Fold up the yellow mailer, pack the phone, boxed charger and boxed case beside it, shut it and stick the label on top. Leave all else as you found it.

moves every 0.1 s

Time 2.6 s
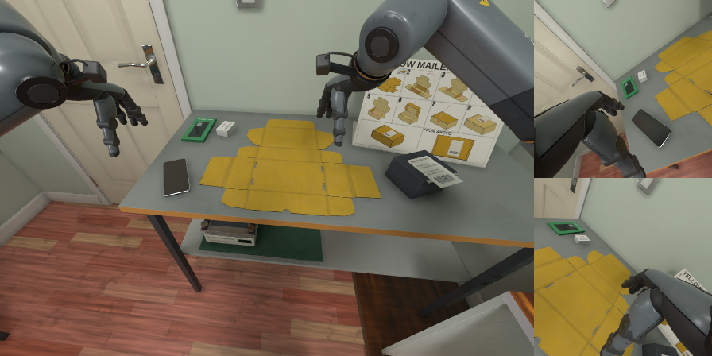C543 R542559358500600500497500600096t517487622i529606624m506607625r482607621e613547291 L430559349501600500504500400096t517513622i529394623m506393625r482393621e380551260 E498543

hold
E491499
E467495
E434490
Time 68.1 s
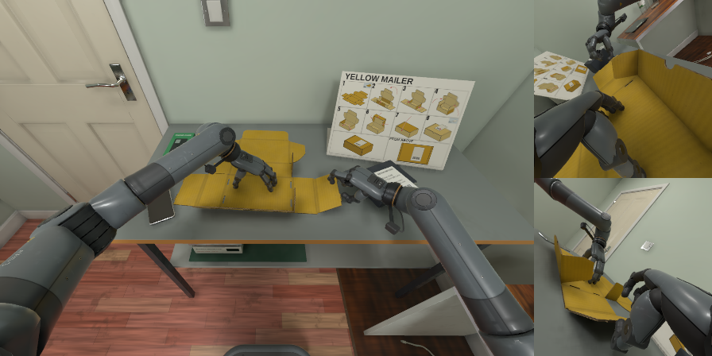C546 R559623356455578543443438554023t516519607i526574609m506544575r487540567e606607238 L493633369503600502400503502096t517514621i529396624m506387622r482393621e420585299 E500547

R475491501503499505500 Li500504501m500526503
R473490502502499505500t505501502 Lt502494501i500505501m500526503
R472488503t505498503 Li500503501m500526504
R473484503499500500500t504495503 Li500504501
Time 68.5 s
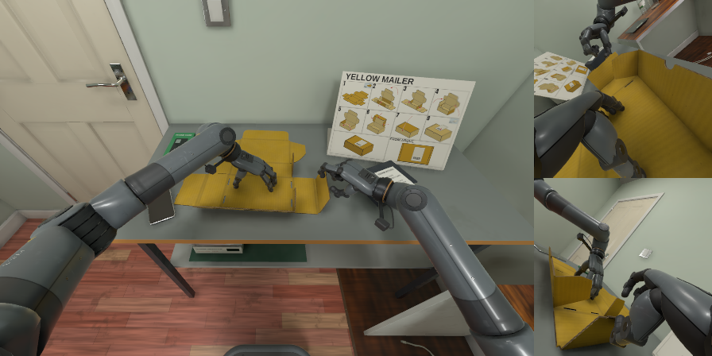C546 R549616356451575544445434552020t520522608i526574609m506544575r487540567e605609239 L494633369503600502400503502096t517514620i529397624m506390623r482393621e421585299 E500547

R473481504497500497500t503495502 Li500505502m500526504
R471482505494500494500t501496501 Li499506502
R468484507492500492500t499497499 Lt501494502m500527504
R466487507490500490500t496499498 L493523499i499506501m500527504
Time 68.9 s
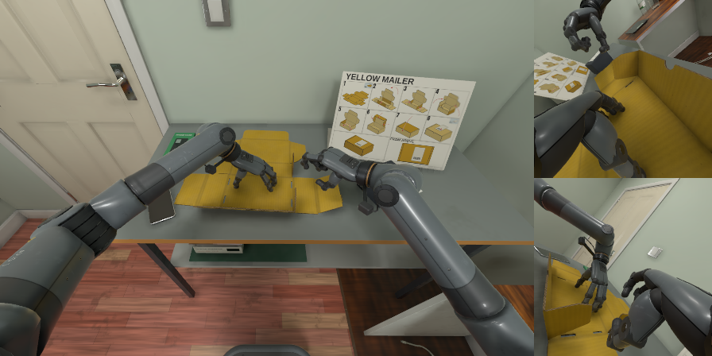C546 R537608357459584536439445557025t521518609i526574609m506544575r487540567e605608248 L494633369504600502400504502096t517515620i529399625m506391624r482393621e421585299 E500547

R465492507489500489500 Lm500528504
R464496507489500488500t497501499e485497541 Lm500527503
R465500507488500487500e482495543 Li500505502
R467504507488500488500
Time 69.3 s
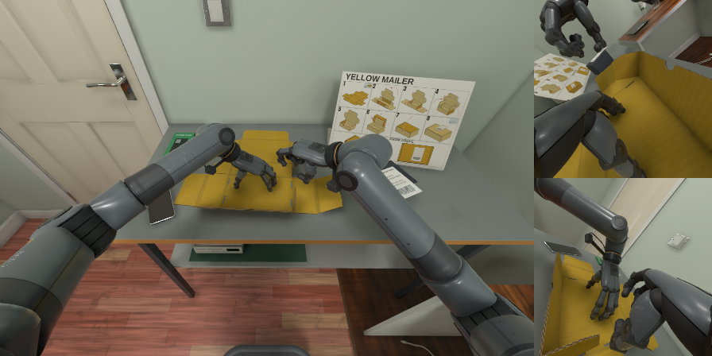C546 R522606358476595521431468565024t517518608i526574609m506544575r487540567e599606266 L494633369505600502400505501096t517515621i528402626m506392625r482393621e421585298 E500547

R473506506490500490500 Li500504501
R485505504495500494500 Li500501499m500527502
Li500498499
Li500496498
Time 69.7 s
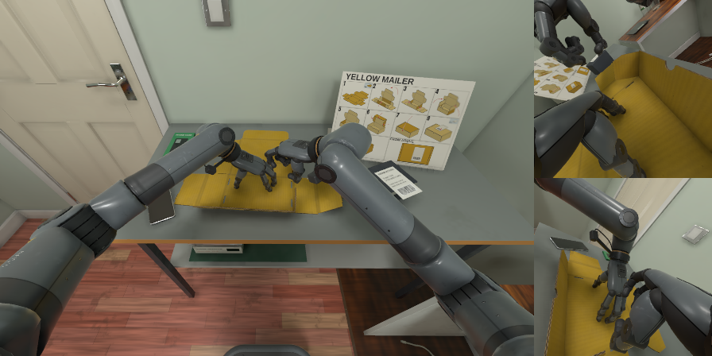C546 R518607358483597515429477567024t517518608i526574609m506544575r487540567e595604275 L494633369505600502400505501096t517515621i528403626m506393625r482393621e421585298 E500547

Li501494498
Li501493497m500527502
R499503504499500500500 Li501491497
Li501490496
Li501490496
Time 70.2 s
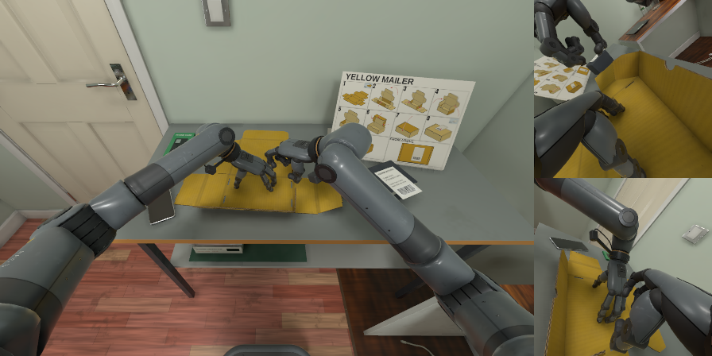C546 R518608359483597515429478567024t517518608i526574609m506544575r487540567e595604275 L494633369505600502400505502096t517514621i529398625m506392625r482393621e421585298 E500547

Li501491496
Li501495498
Li500498499
Lt500494501i500499500
hold
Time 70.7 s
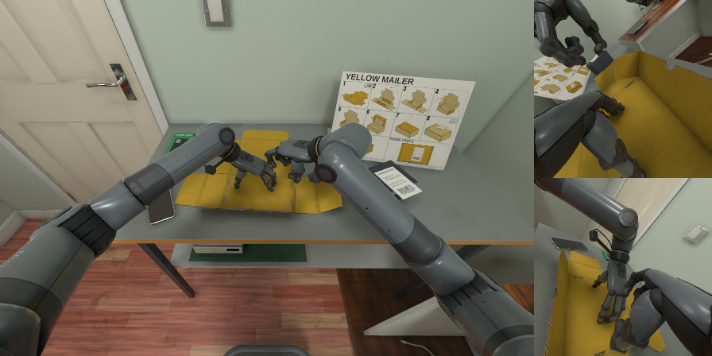C546 R518607359483597515429477567024t517518608i526574609m506544575r487540567e595604275 L494633369505600502400505502096t517514621i529396624m506392625r482393621e421585298 E500547

Lm500528502
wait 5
Lm500528501
hold
hold
L492523500
hold
Lm500528502
R499502504
hold
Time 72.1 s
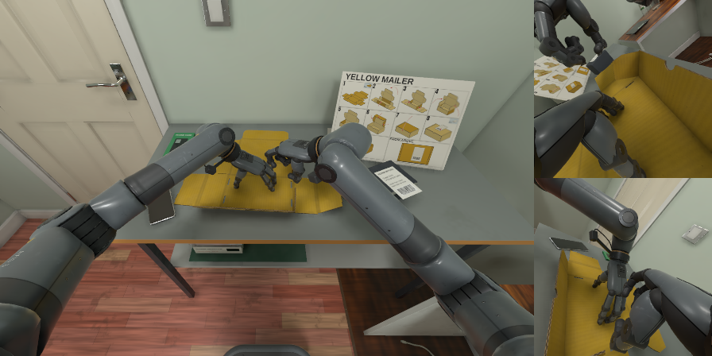C546 R518607359483597515429477567024t517518608i526574609m506544575r487540567e595604275 L494633369505600502400504501096t517515621i529394623m506393624r482393621e421585298 E500547

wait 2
Lm500529502
hold
R507504504499500499500
R522506505498500498500
R537507507497500497500
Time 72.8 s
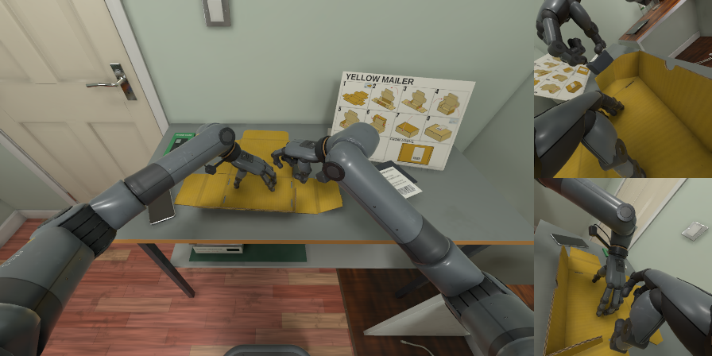C546 R524608359485598513429480567024t517518608i526574609m506544575r487540567e598603274 L494633369504600502400504501096t517514621i529394623m506393624r482393621e421585298 E500547

R545508508497501497500
R548510507497501497500
R548514506497500497500
R548518504497500497500
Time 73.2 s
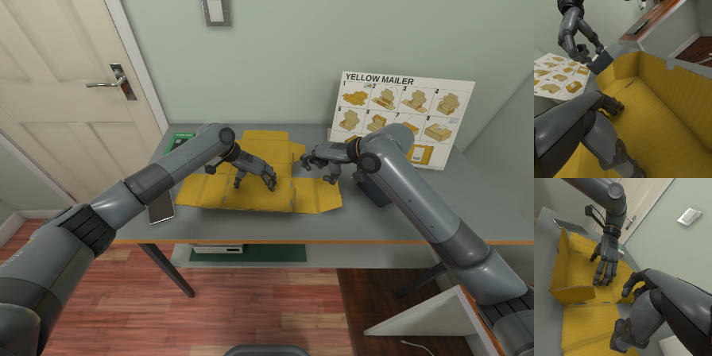C546 R546613360489599510428485568024t517518608i526574609m506544575r487540567e607599268 L494633369505600502400504501096t517514621i529394623m506393624r482393621e421585298 E500547

R546521503 Lt499494501
R542524502500501500500
R537526501501501501500
R524528502502500503500
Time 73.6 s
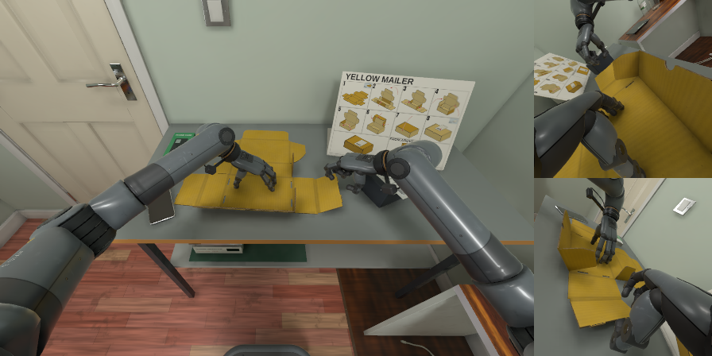C546 R564622359488599511429484569024t517518608i526574609m506544575r487540567e612598258 L494633369504600502400504501096t517514621i529394623m506393624r482393621e421585298 E500547

R509531503504500505500
R497529504507500507500
R491523503509500509500e486518481
R489516503510500511500
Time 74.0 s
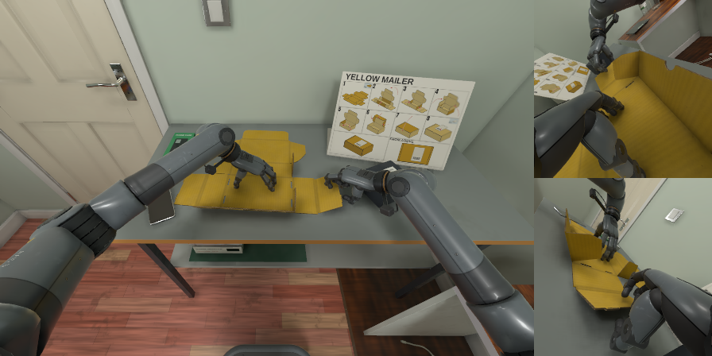C546 R562633359476594522432467565024t517518608i526574609m506544575r487540567e608605250 L494633369504600502400504501096t517514621i529394623m506393624r482393621e421585298 E500547

R488507502511500512500
R487500501512501513500
R489494500512501513500
R490490500510500511500
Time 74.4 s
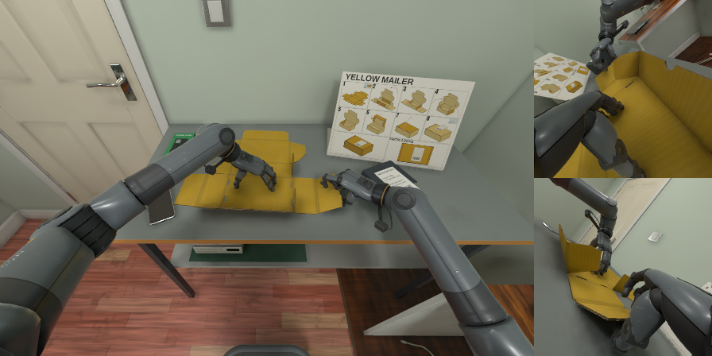C546 R556630358459582539441443557024t517518608i526574609m506544575r487540567e603610242 L494633369504600502400504501096t517514621i529394623m506393624r482393621e421585298 E500547

R490487501508500509500
R488485502506500507500
R487484502504500505500
R486483503502500503500
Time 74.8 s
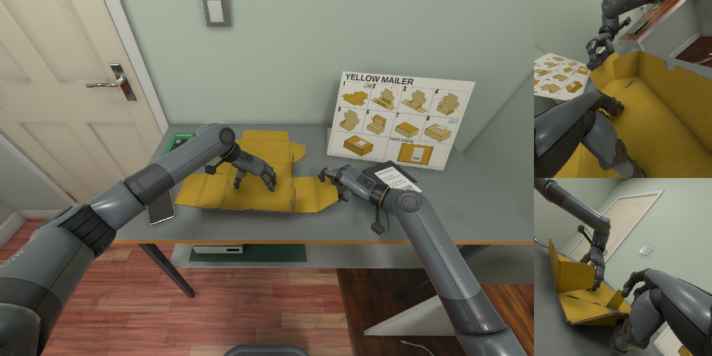C546 R551622358452574546446433552024t517518608i526574609m506544575r487540567e599613239 L494633369504600502400504501096t517514621i529394623m506393624r482393621e421585298 E500547

R484481504t501500500 Lt500494501
R480481505498500498500
R477480506496499496500
R473481506493499494500 Lm500529502
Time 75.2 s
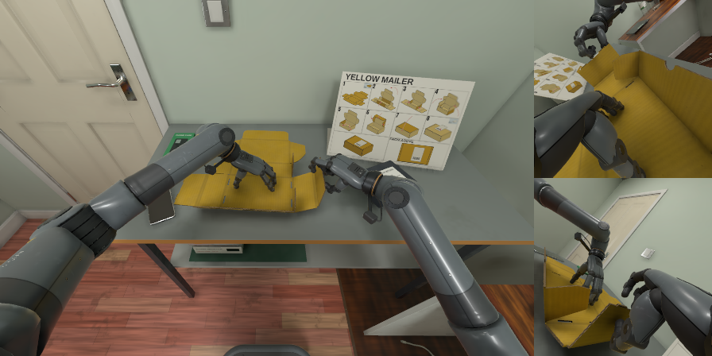C546 R543613359454578543444437554024t517518608i526574609m506544575r487540567e600612243 L494633369504600502400504501096t517514621i529394623m506393624r482393621e421585298 E500547

R469484506491500491500 Lm500529503
R466487507491500490500
R465491508490500490500
R465496507490500490500e484499536
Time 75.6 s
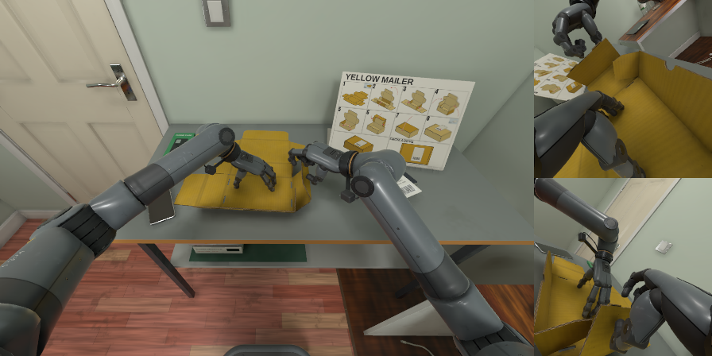C546 R529608360467589531436454561024t517518608i526574609m506544575r487540567e598611257 L494633369505600502400505501096t517514621i529394623m506393625r482393621e421585298 E500547

R466501507490500490500
R467504507490500490500t501501500
R471506507491500491500
R478506505493500493500 Lm500528501
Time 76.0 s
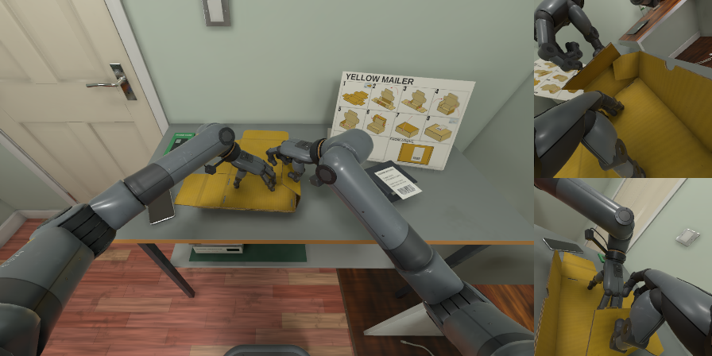C546 R517609361480596519431473567024t518519608i526574609m506544575r487540567e591608272 L494633369505600502400505501096t517514621i529394623m506393625r482393621e421585298 E500547

R490504504
hold
R500503504
hold
hold
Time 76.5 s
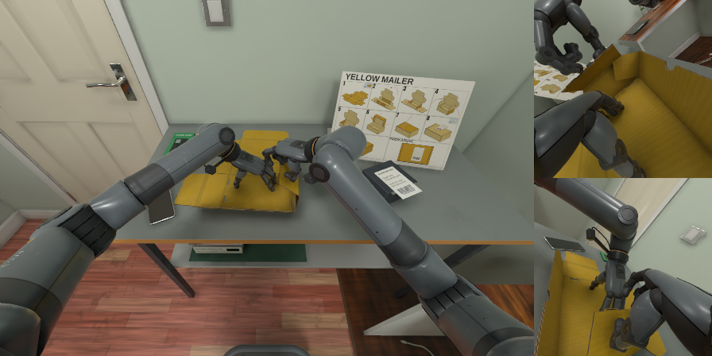C546 R516609361481597518430474567023t518519608i526574609m506544575r487540567e589608275 L494633369505600502400505501096t517514621i529394623m506393625r482393621e421585298 E500547

hold
R498503505
Rt499500500
Rt499499500 Lm500527501
hold
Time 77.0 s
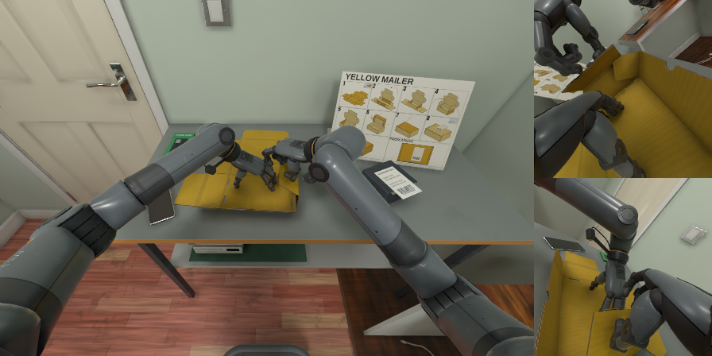C546 R515609361481597518430474567024t517519607i526574609m506544575r487540567e589608275 L494633369505600502400505501096t517514621i529394623m506394625r482393621e421585298 E500547

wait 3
Lm500526501
hold
hold
R507493503498500498500t500495502i501505501
R515483503496500497500t500487509i501510508 Lm500526502
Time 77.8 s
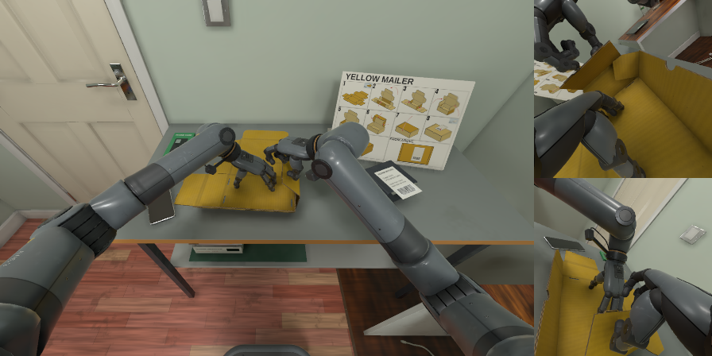C546 R518606361483597516430476567028t517516609i527577610m506544575r487540567e590607275 L494633369504600502400504501096t517514621i529394623m506393624r482393621e421585298 E500547

R520476503495500496500t500480515i501515516
R521475504495499494500t501479513i501515513
R512481506495493493500t502487507
R501491508495487494500t501498502 L491521500
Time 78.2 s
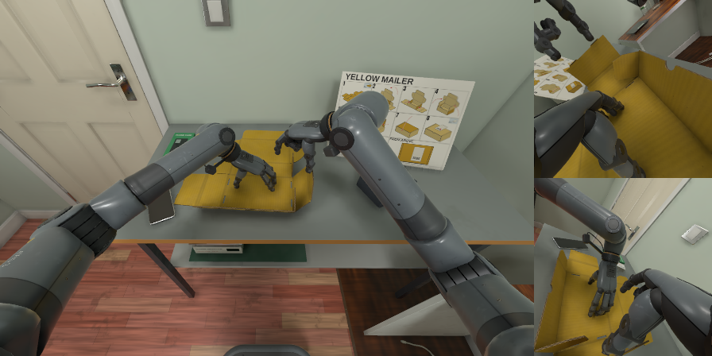C546 R525596361490599509424487563058t518494623i528594625m506544575r487540567e593599283 L494633369504600502400504501096t517514621i529394623m506393624r482393621e421585299 E500547

R492498510496484494500t500504500 L491511500
R487503511497482495500t499504500 L488499499498499503500m500525502
R484505510498482496500 L479488498498495502500t500499501
R483505507498483496500 L471479497498490501500t500503500
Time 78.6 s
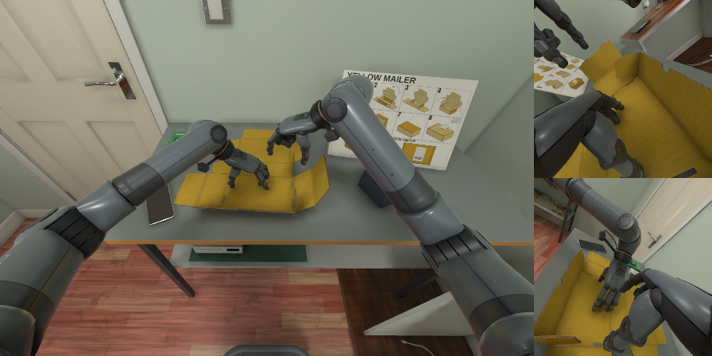C547 R520597363496600502409496541054t517498624i528594625m506544575r487540567e590592290 L488629367503600500400503496087t517509622i529394623m506417626r482393621e417584295 E500547

R481510505498483496500 L464476496499486500500t500504500m500488500
R480518504499485496500 L460481494499484500500m500481500
R482530504499491497500 L463484492499483500500m500481499
R483539503 L468486488499483500500m500486498
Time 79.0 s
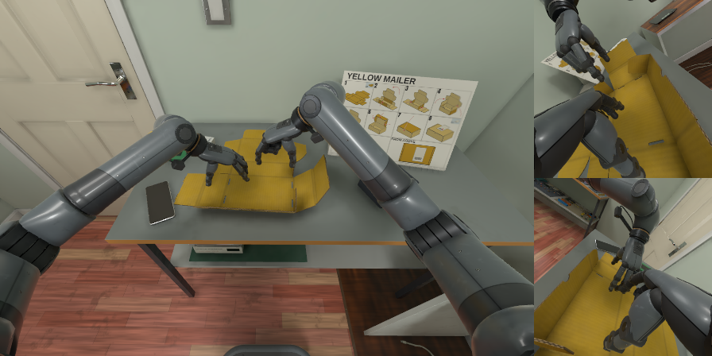C547 R512607366501600499403501524054t517498624i528594625m506544575r487540567e584589296 L472621364504600500404503472096t517513622i529394623m506399626r482393621e403581286 E500547

R487546501 L477486481499483499500m500492498
R491548500501500501500 L485485474500483499500e471490468
R493545500 L491485470500483499500
R494538500 L493485468500483498500
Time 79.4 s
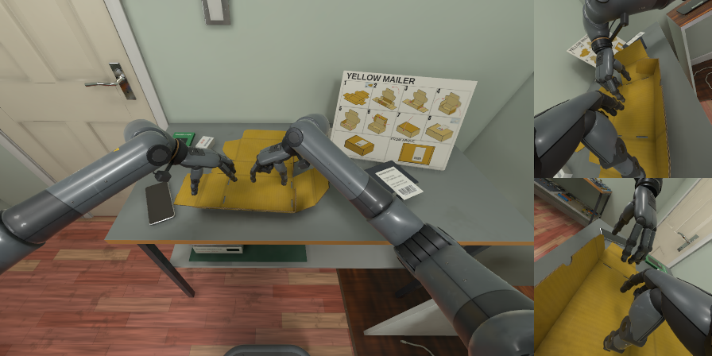C547 R508627366500600499403500524054t517498624i528594625m506544575r487540567e580595293 L466614353505600501415505448096t517513622i529394623m506393625r482393621e390578272 E500547

R497530500 L494487470500485498500
R499522500 L495489475500487499500
R500517500 L497494485
R501513500 L500498495500498500500
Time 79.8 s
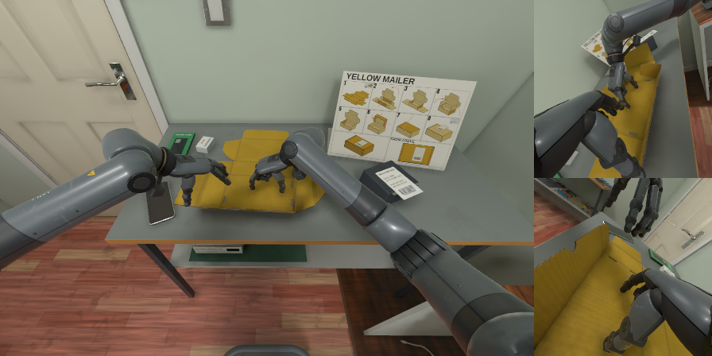C546 R507634367500600500403500524055t517497623i528594625m506544575r487540567e579598291 L464610344506600503424507436096t517513622i529394623m506393625r482393621e384574262 E500547

R502512500
Rt500502500
hold
R502512500t500503501i500500501
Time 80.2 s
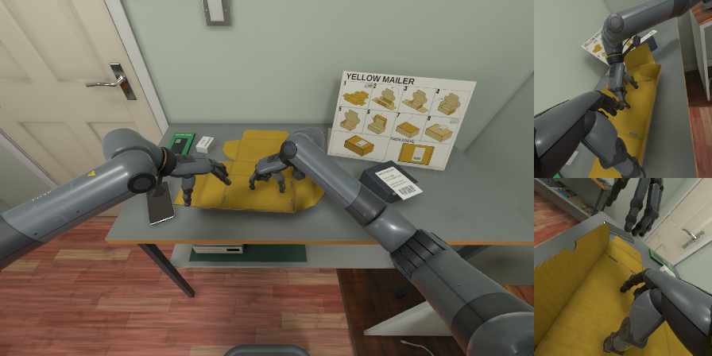C546 R507634367500600500403501524056t517497623i528594625m506544575r487540567e579598292 L464610344506600503424507436096t517513622i529394623m506393625r482393621e384574262 E500547

hold
hold
Rt500503501 L500502504
L500503505
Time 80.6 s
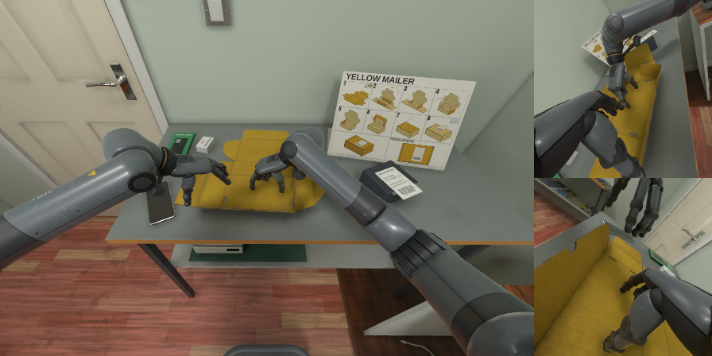C546 R507634367500600500403500524055t517497624i528593625m506544575r487540567e579598292 L464610345506600503424507436096t517513622i529394623m506393625r482393621e384574262 E500547

Rt501507501i500495501m500500499r500500499
Rt500513501i499489501m500500497r500500497
Rt501519501i499483500
Rt501522501i499481500m500500497r500500497
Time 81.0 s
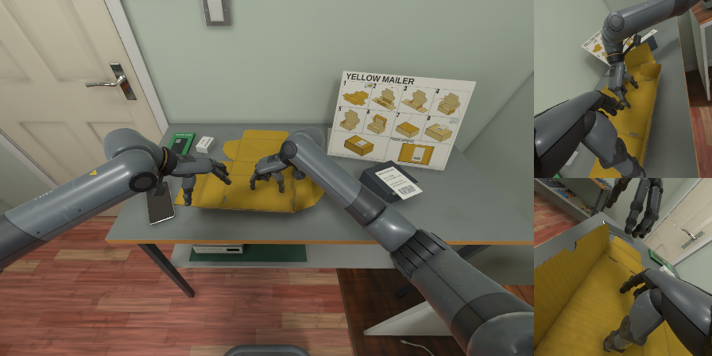C546 R507634367500600500403500524052t516499624i528591626m506544572r487540564e579598292 L464610345506600503424507436096t517513622i529394623m506393625r482393621e384574262 E500547

Rt501521501m500500497r500500497 L500501502
R502514500t501516501i499489500m500500497r500500497
R502516500t501509500i500496500m500500497r500500497
R502518500t500505500i500501500m500500497r500500497
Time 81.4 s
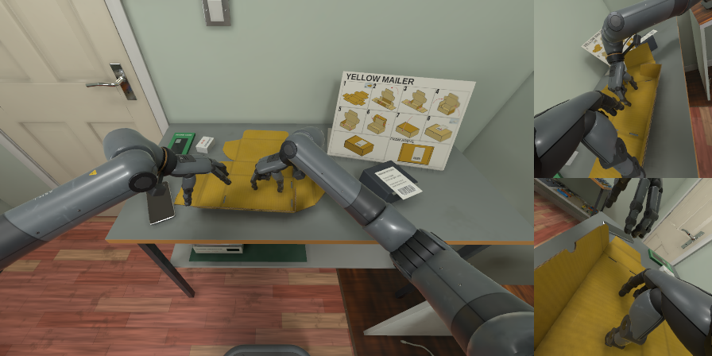C546 R507634367500600500403500524043t517504624i527584626m506544569r487540561e579598292 L464610345506600503424507436096t517513622i529394623m506393625r482393621e384574263 E500547

R503519500t500502500i500503500m500500497
Rt500499500i501505500r500501498
Rt500498500i501506500m500500499r500501500
Rt500497500i501507500m500500502r500501502
Rm500500503r500500503
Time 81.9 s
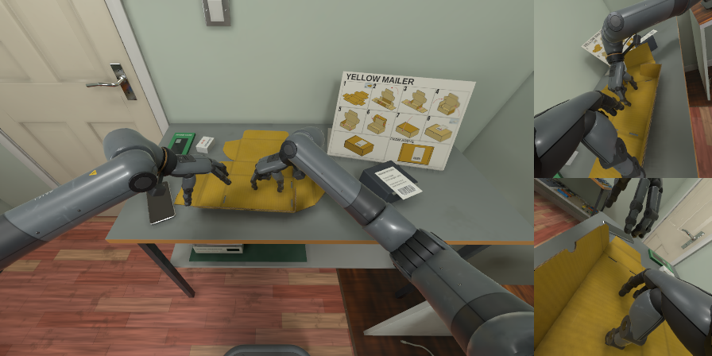C546 R507634367500600500403500524043t517504624i527584626m506544567r487541559e579598292 L464610345506600503424507436096t517513622i529394623m506393625r482393621e384574263 E500547

Rt500496500i501508500m500500504r500499503
R503520500m500500503r500499503
Rm500500503
Ri501506499r500500502 Lm500508500r500502501
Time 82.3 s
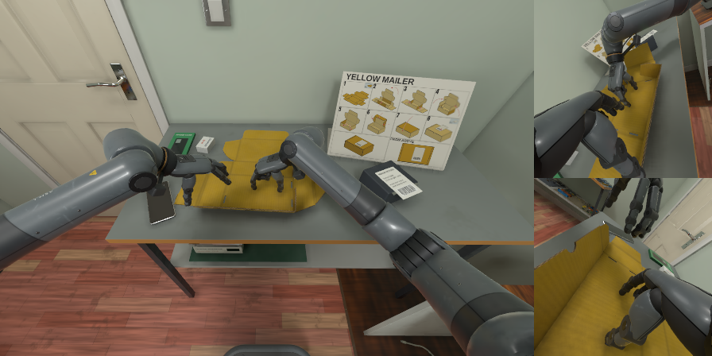C546 R507634367500600500403500524045t517504624i527587626m506544571r487540563e579598292 L464610345506600503424507436096t517513622i529394623m506393625r482393621e384574263 E500547

Rm500500502 Li500501500m500530495r502525501
Rr500500501 Lm500553475r505554485
Lm500553454r505560459
Lm500532457r503540447
